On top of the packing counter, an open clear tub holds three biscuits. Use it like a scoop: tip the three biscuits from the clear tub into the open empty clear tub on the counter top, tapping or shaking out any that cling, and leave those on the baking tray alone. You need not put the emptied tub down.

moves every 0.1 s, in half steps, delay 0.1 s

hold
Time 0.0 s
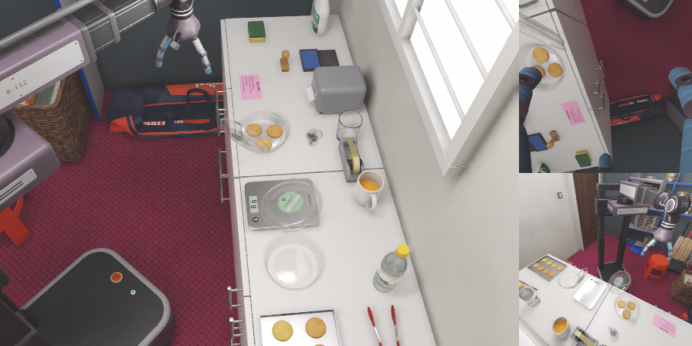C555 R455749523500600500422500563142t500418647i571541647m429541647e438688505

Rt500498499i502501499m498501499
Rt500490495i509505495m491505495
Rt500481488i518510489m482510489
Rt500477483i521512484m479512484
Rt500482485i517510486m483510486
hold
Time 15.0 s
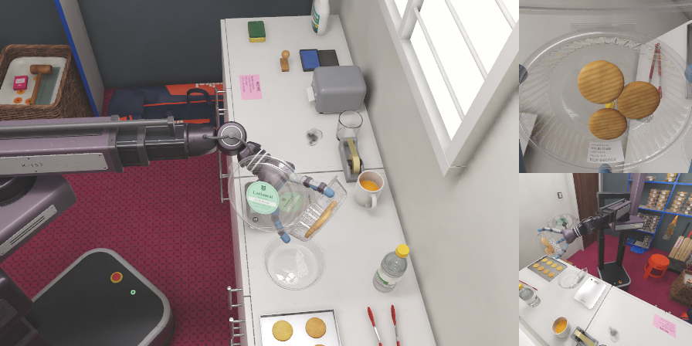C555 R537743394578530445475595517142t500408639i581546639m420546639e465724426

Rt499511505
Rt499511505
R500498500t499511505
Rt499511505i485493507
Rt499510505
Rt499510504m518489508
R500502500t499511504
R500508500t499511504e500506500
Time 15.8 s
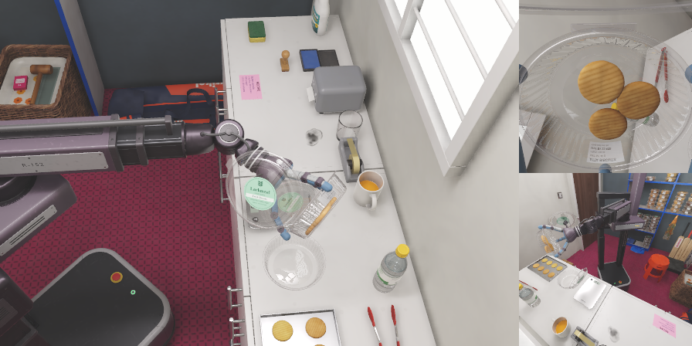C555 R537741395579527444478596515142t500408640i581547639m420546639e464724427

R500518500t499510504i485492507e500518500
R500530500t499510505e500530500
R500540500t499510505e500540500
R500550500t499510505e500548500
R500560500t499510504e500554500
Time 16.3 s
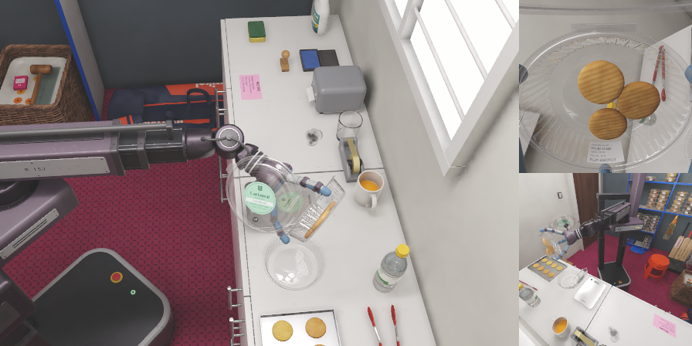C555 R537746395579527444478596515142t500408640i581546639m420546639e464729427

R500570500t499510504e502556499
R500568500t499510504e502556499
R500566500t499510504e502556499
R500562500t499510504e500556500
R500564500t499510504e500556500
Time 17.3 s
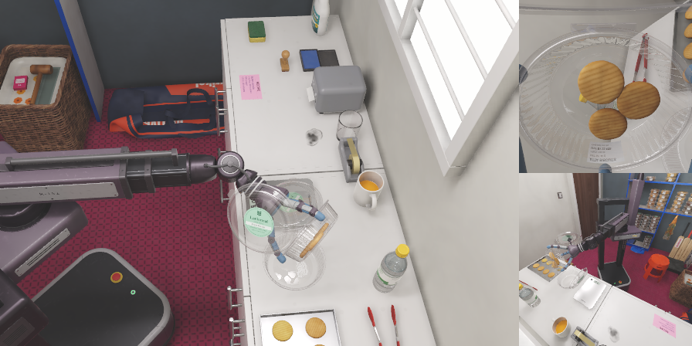C555 R537772395578529445477596516142t500408640i581546639m420546639e464753426

R500562500t499510504e500556500
R500560500t499510504e500556500
R500562500t499510504e500556500
R500562500t499510504e500556500
R500562500t499510504m519490508e500556500
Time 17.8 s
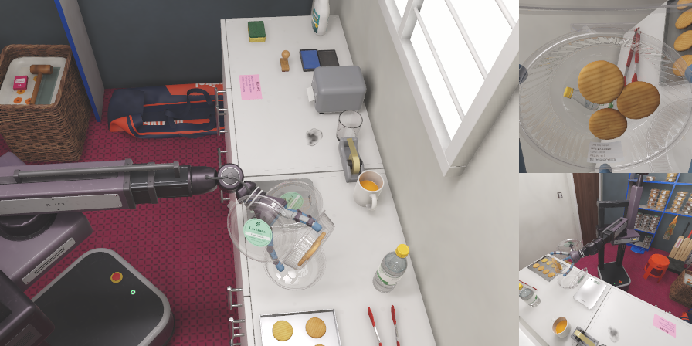C555 R537784395578528445477596516142t500408639i581546639m420546639e464766426

R500562500t499510504e500556500
R500562500t499510504e500556500
R500560500t499510504m518489508e500556500
R500562500t499510504e500556500
R500560500t499510504e500556500
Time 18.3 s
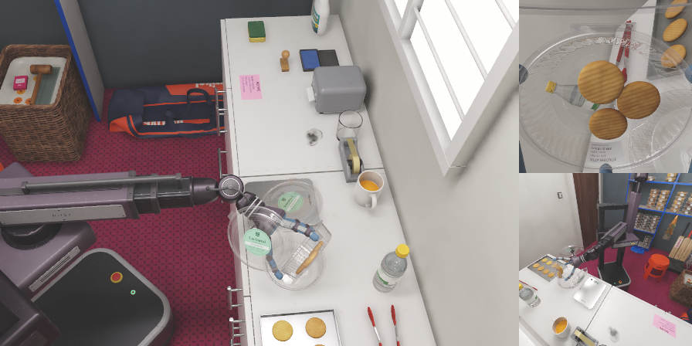C555 R537797395578528445477596516142t500409639i581546639m420547639e464778426

R500554500t499510504e498556501
R500544500t499510504e498552501
R501532502t499510505e498538501
R501518502t499510505e498520501
R500508500t499510504
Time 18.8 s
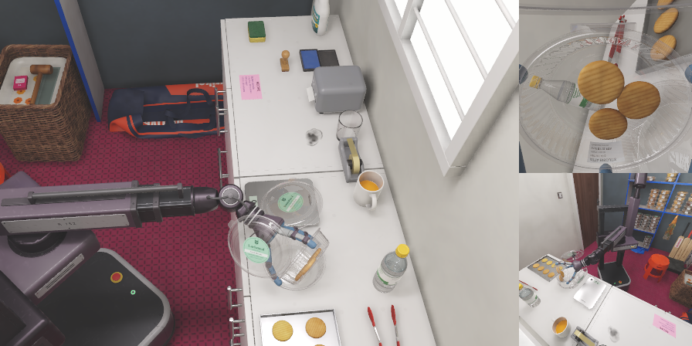C555 R537807395579527444478596515142t500409639i581546639m420546639e464790427

Rt499510504
Rt499510504
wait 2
R500492500498500496500
R502484499496500493500
R511478495493500490500
R519476488493500490500
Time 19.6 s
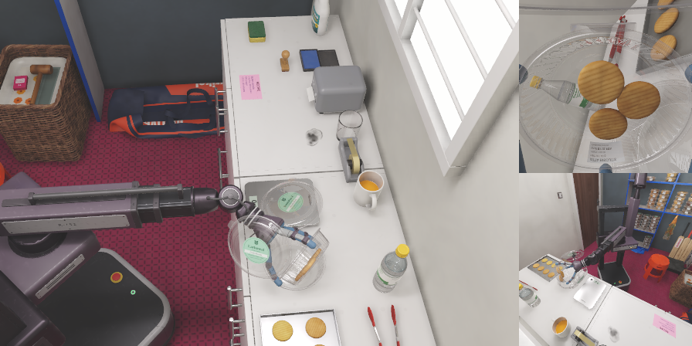C555 R537806395579525444480597515142t500409639i581546639m420546639e464791427

R523478484493500490500
R523480484494500492500
R520482485494500492500
R514482488494500492500
R508482494495500491500
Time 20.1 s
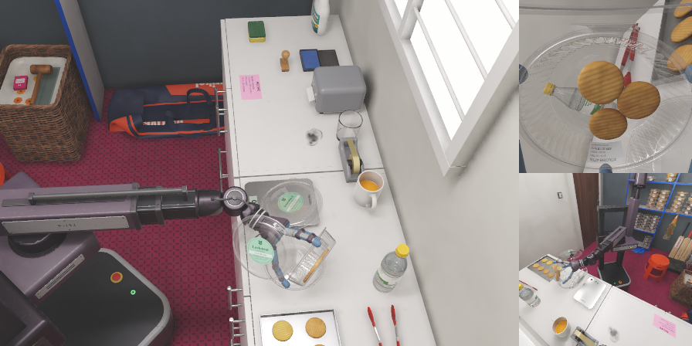C555 R541801392580517443486598510142t500409639i581546639m420546639e467791425

R504482498495500491500
R499482503494500492500t499510504i484493507m518488508
R497482504494500492500
R496482505494500492500
R493482504494500492500
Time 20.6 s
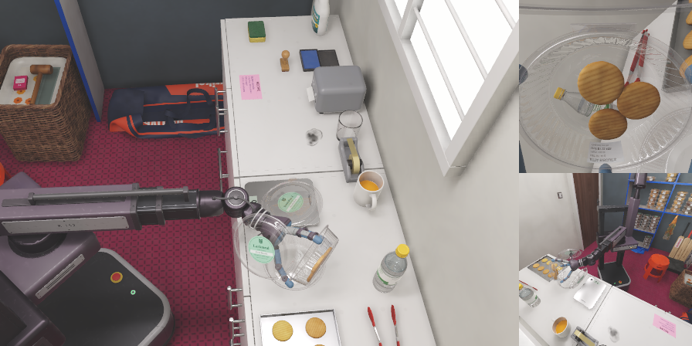C555 R542797391581511443491599506142t500409639i580547639m420546639e467791425

R493482504494500492500
R493482504495500491500
R496482505495500491500
R496482505494500492500t499510504m519490508
R494480505494500492500t499510504
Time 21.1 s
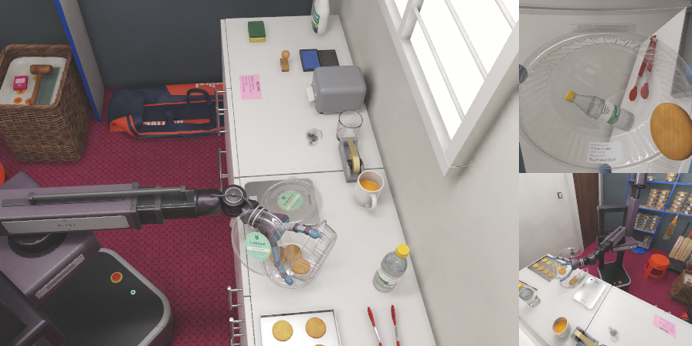C555 R541793392582504442497600503142t500409639i580547639m420546639e466791425

R493480504494500492500t499510504
R495486503t499510504
Rt499510505i485493507
Rt499510505
Rt499510504
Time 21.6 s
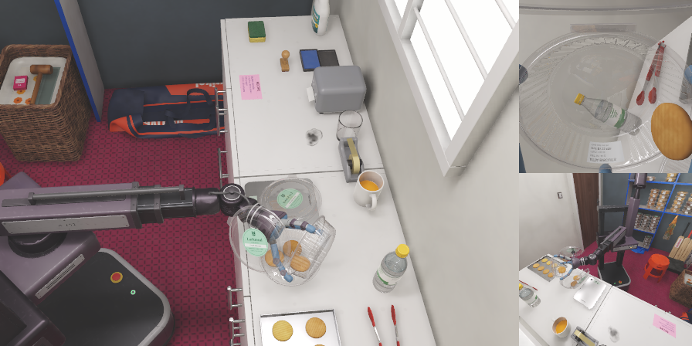C555 R540790393582499442501600499142t500409639i580547639m420546639e465791426

Rt499510504
Rt499510504
R500504500t499510504m519489508
R500516500t499510504e500518500
R500534500t499510504e500534500
R500550500t499510504e500546500
R500554500t499510504e500554500
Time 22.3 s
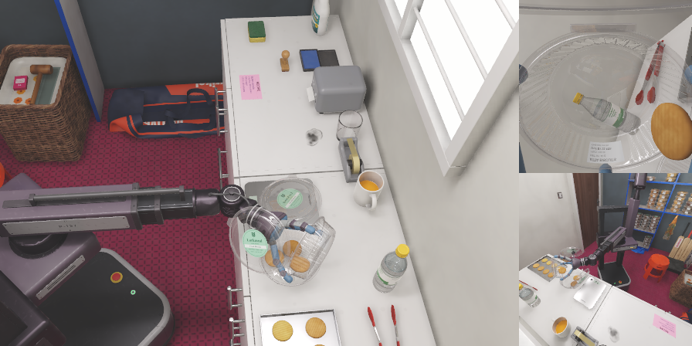C555 R540792393582498442501600499142t500409639i580547639m420546639e465793426

R500546500t499510504e500548500
R500528500t499510505e500530500
Rt499510505e500514500
Rt499510504
Rt499510504
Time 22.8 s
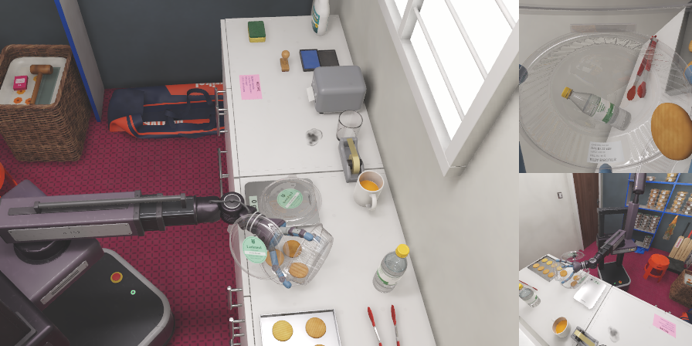C555 R540800393582498442501600499142t500408639i580547639m420546639e465801426

Rt499510504
Rt499510504
Rt499510504
R494496505499500498500t499510504
R480490515497500495500t499510504
R479482515494500492500t499510504
R496478505493500490500t499510504
R504478498493500490500t499510505i486492507
R492480506494500492500t499510505
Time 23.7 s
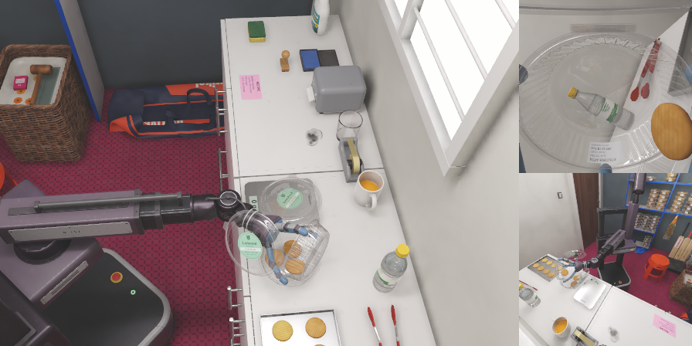C555 R537798395581494442505600497142t500409639i580547639m420546639e462801427

R483480511494500492500t499510504
R495480503494500492500t498510504
R504482495494500492500t499510504
R494482505494500492500t499510505
R484484513496500493500t499510505i485493507
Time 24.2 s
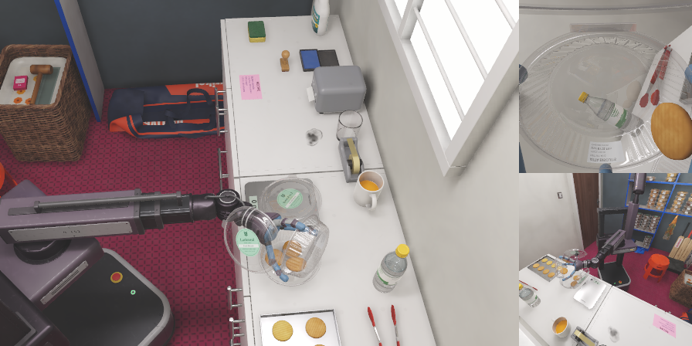C555 R537794395581488443510599493142t500409639i581546639m420546639e462801428

R494486505496500493500t499510505
R510488493497500495500t499510504
Rt499510504
R508496494t499510504
Rt499510504
